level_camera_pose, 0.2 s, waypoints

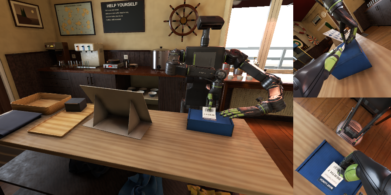R 393 413 860, -25 73 -64, 10 67 73, 0, tips 16 40 124, 21 52 125, 4 50 124, -13 48 122, -27 49 109. L 515 462 766, -37 93 6, 92 38 -13, 30, tips 55 -104 74, 27 -144 97, 5 -154 102, -17 -145 97, -40 -123 85. Base. Camera 518, 0 36 93, 100 1 0
R598603465475573436510567573000t500500500i500500500m500500500r500500500l500500500 L629616441463593506592538487030t500500500i500500500m500500500r500500500l500500500 B500500500

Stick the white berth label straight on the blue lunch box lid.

Rt501509497i499495498m500495497 L622619444463593505592537488031t501500500r500501500
